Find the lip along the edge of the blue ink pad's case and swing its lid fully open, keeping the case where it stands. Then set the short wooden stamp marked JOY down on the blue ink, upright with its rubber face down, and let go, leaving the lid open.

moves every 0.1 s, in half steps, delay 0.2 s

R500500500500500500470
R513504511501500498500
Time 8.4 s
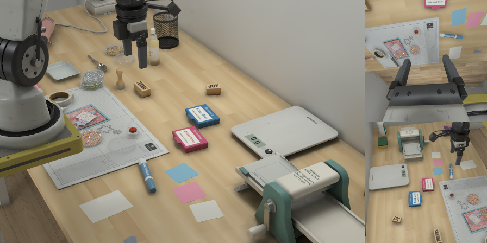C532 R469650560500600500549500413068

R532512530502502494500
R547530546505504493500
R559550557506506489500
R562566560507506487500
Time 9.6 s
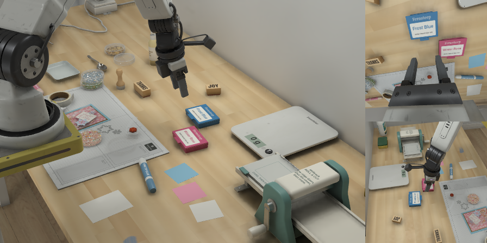C532 R495687583518598508541500409038

hold
hold
R500502500
R500516500
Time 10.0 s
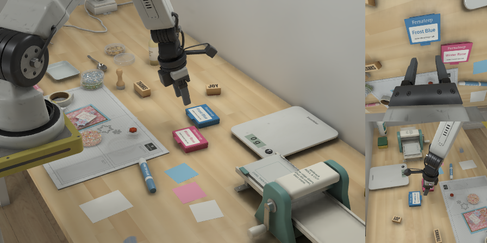C532 R495690584519598508540500409038

R501532503
R505540504
R507544505
R509546503
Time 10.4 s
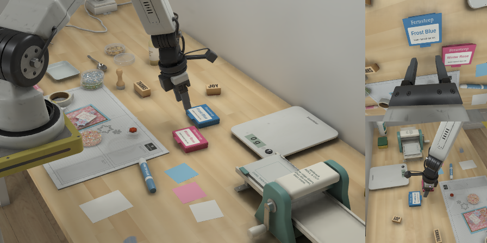C532 R496695584519598508541500409038

R511544506
R509532505
R506522502
R504512501
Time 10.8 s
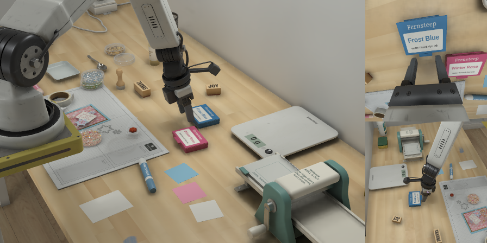C532 R498704585519598508541500409038

R502506501
hold
hold
R500500500500500500488
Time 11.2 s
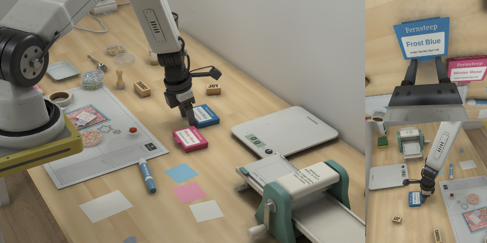C532 R498706585519598508541500409038

hold
hold
R500500500500500500497
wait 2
R501498498498500506500
R499496497493500514500
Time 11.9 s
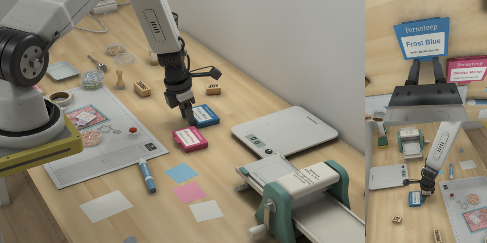C532 R498706585519598508541500409027

R498490499490500524500
R498484499487500531500
R500480500484500535500
R501478503484500535500
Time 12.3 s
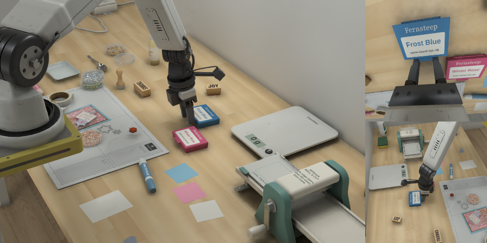C532 R498705585509599504540500409028

R503476503486500535500
R508476503486500535500
R509478503484500535500
R509480503484500535500
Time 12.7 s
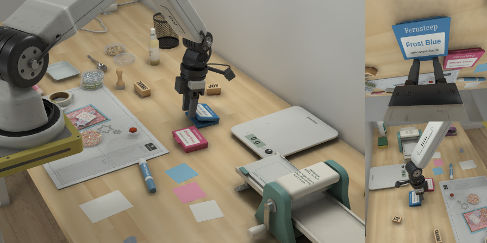C532 R499700586480598492540500408027

R509484503485500531500
R509486503488500528500
R508488503490500522500
R504492501493500513500
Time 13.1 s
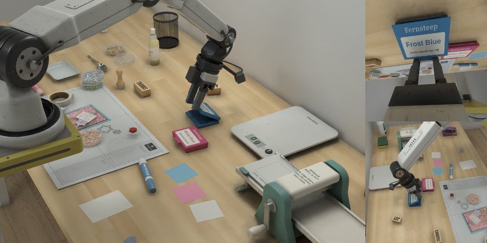C532 R501696587457588481540500409027

hold
hold
R500500500500500500511
hold
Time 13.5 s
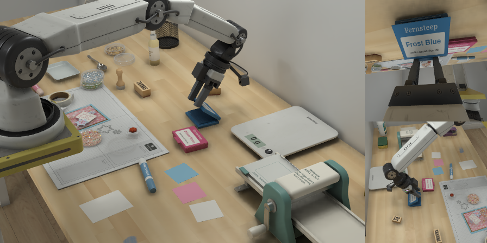C532 R502694587450584478540500408027

hold
hold
hold
R496504499505500493500
R489506496508500484500
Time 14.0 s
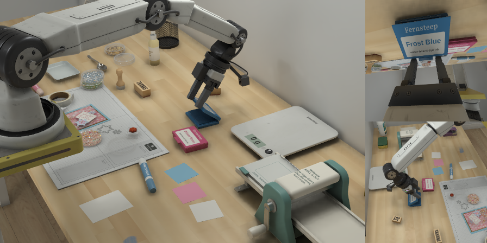C532 R502694587450584478540500408038

R483506494510500478500
R487508495511500474500
R495508496512500470500
R501510498513500469500
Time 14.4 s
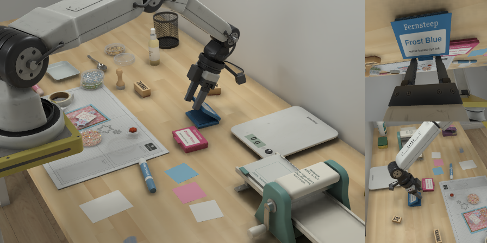C532 R499696586461590483540500409038

R500510500513500469500
R501510503515500469500
R502510501515500469500
R504510501514500467500
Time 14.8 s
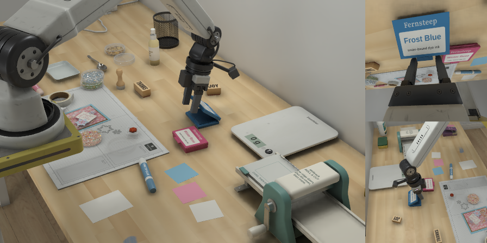C532 R499698586483598492540500409038

R506510502514500467500
R511506506515500469500
R516500508515500469500
R519488511510500478500
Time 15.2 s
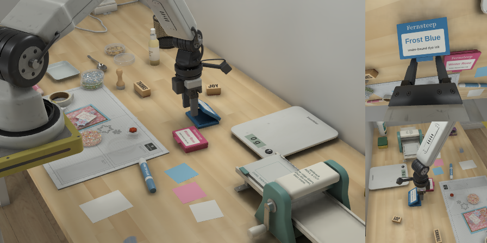C532 R500700586507600503540500408038

R523478512
R526476511
R528476512
R528480512
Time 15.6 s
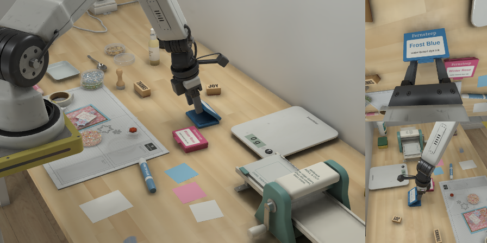C532 R504698588519598509541500409038

R530484512
R531492513499500502500
R535500516499500504500
R537510515497500508500
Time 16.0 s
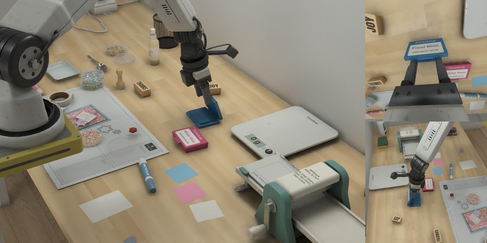C532 R510693591519598508540500408038

R537518515497500509500
R533522516494500511500
R528522512494500511500
R522524510496500511500
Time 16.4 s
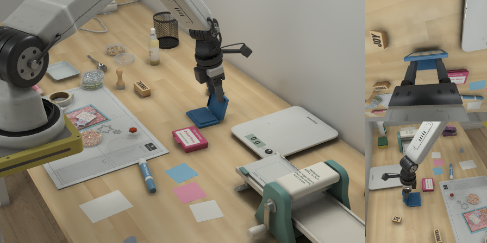C532 R517695594514599507540500409038

R516528508497500509500
R511528504495500507500
R506524502496500505500
R504518501499500504500
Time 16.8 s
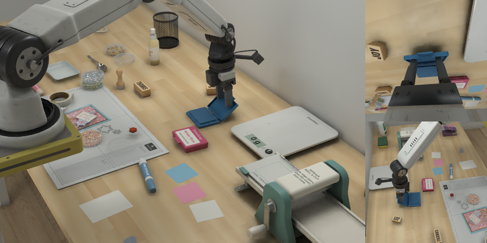C532 R523701596505600503540500409038

R502512501
hold
R499502502
hold
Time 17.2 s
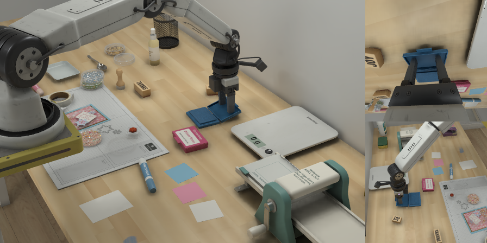C532 R523704596503600501540500409038

hold
R499480504501500498500
R496456511503500492500
R489440530508502484500
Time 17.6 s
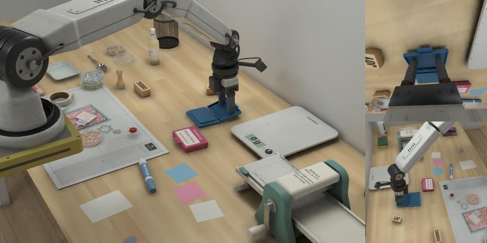C532 R523704597503600501540500409038

R481438548511502474511
R472452569513502469500
R467472577514502467500
R466494573514500471500
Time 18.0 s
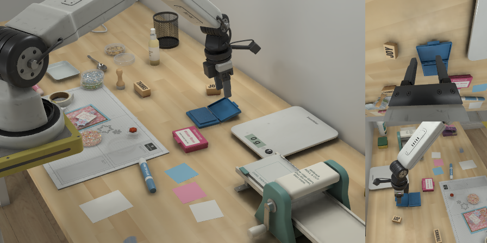C532 R520692605518598507539500408049

R472508562512500477500
R480514544507502486500
R488514530503502492500
R493508513
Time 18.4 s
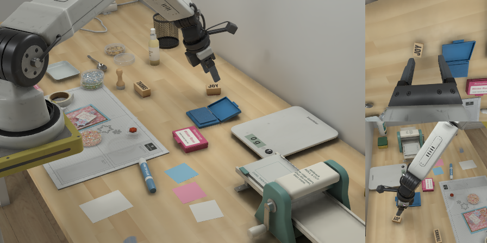C532 R514691619537592516539500408049

hold
R500500500
hold
hold
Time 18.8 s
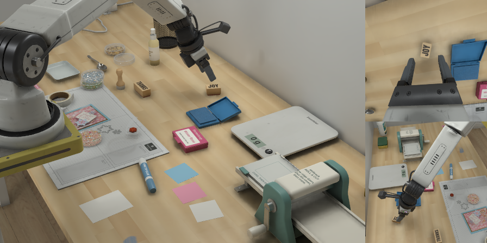C532 R513693622539591516538500408049

R504520501
R507538505
R511548506
R514546507
R513536505
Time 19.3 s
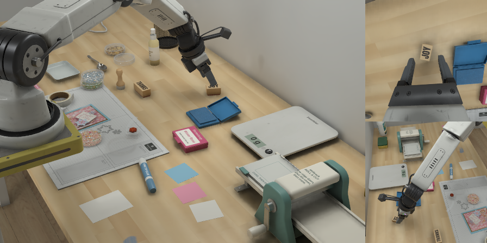C532 R514698623539591516538500408049

R509524503
R505512504
R504508501
hold
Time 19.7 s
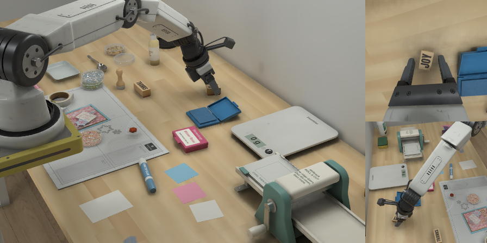C532 R516705623539591516538500408049

R500502500
R499498502500498500473
hold
R500500500
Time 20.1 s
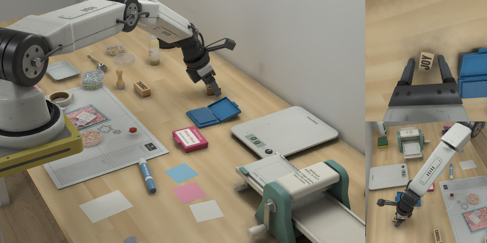C532 R516706624539591516539500408049

hold
hold
hold
R499484496500502500496
R498464489
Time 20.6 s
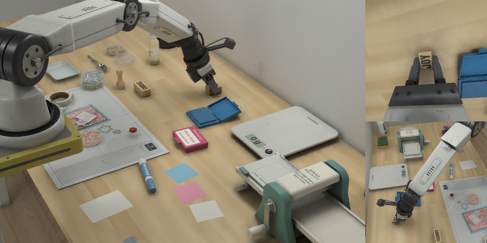C532 R516705624539591516539500408025

R497448480
R491448465
R489452452
R486464436
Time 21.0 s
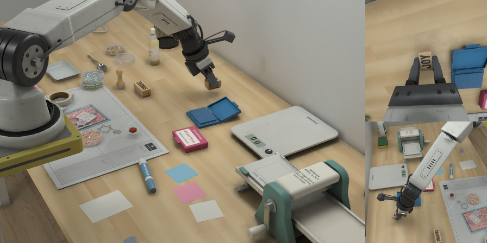C532 R515696619539591516538500408025

R484478424
R480496417
R480510417500498500500
R483520428
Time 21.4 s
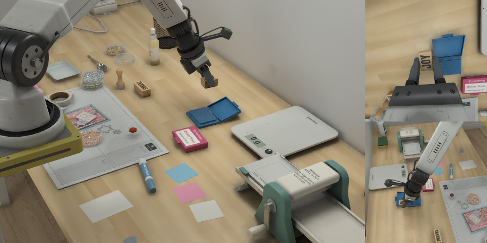C532 R512691606539591517538500408025

R486524444
R490524463
R495520477
R498512489
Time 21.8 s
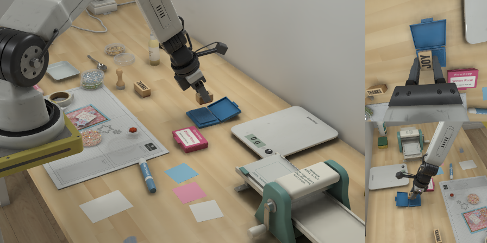C532 R509695591539591517539501408025

hold
hold
hold
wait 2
R502498501
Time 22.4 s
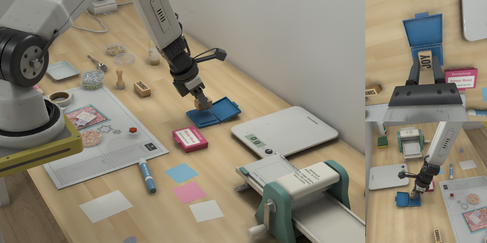C532 R508697590539591517539500408025

hold
hold
R499512497
R497524497
R499524497
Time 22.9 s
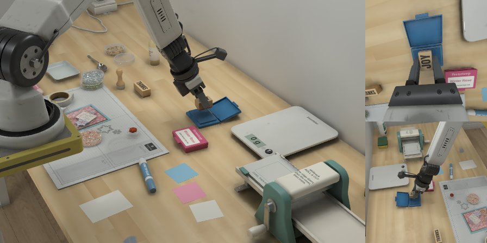C532 R508698590539591517539500408025

R499520497500498500500
R500512500
R500508500
hold
